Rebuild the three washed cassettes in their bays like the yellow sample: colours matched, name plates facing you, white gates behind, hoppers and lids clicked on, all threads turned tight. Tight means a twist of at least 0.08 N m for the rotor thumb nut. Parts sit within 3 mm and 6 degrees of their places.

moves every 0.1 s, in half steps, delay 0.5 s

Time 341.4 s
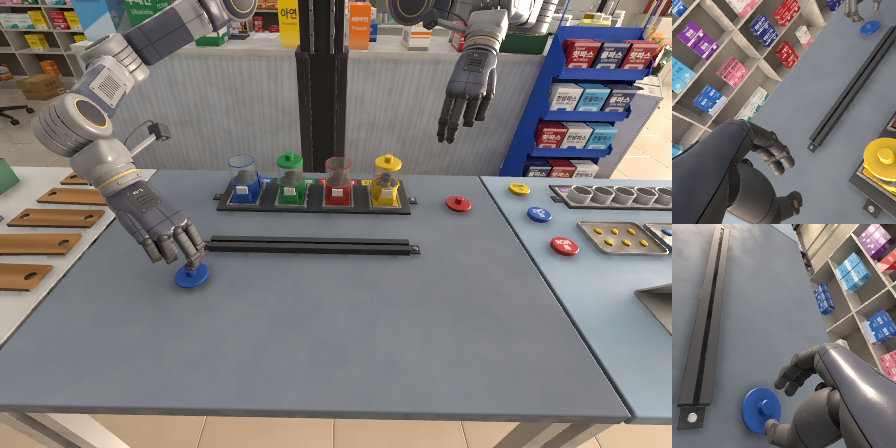C540 R436598344500600500586500449034t515523624i523571625m506572625r490540566l478539559e386543428 L561561394500600500539500592025t515473624i523433625m507433625r490460566l479461560e617522480

L522504498
L506502500
hold
L498498502
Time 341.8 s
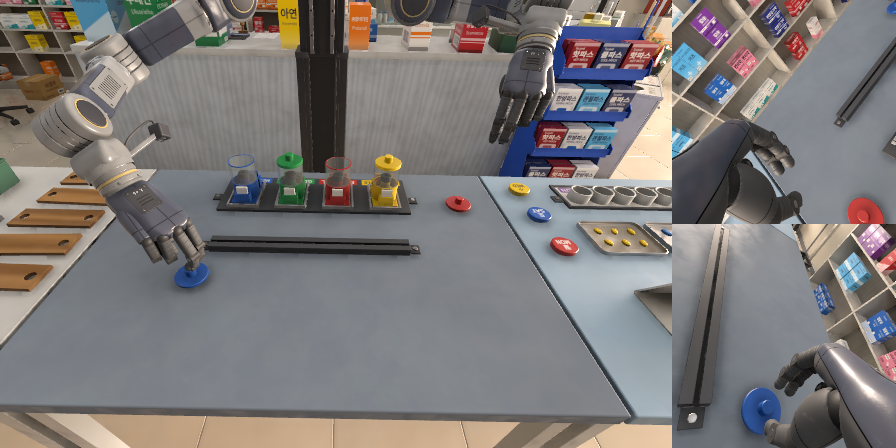C540 R436598344500600500586500449034t515523624i523571625m506572625r490540566l478539559e387543428 L581560391499600500536500593025t515473624i523433625m507433625r490460566l479461560e616524487

hold
hold
L498498502
R498498502 L496498502
hold
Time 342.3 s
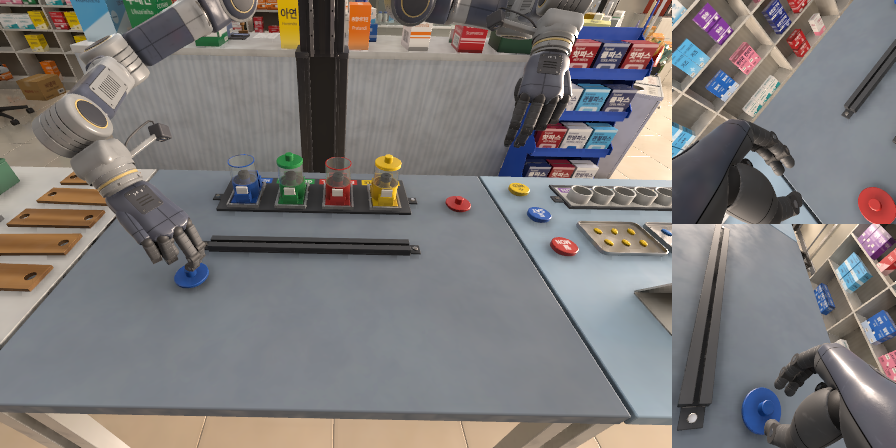C540 R436598344500600500586500449034t515523624i523571625m506572625r490540566l478539559e387543428 L584561390500600500536500593025t515473624i523433625m507433625r490460566l479461560e616525487

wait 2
R502508502
R504520500
R502528500
R500530502t500504500i500497500m500496500
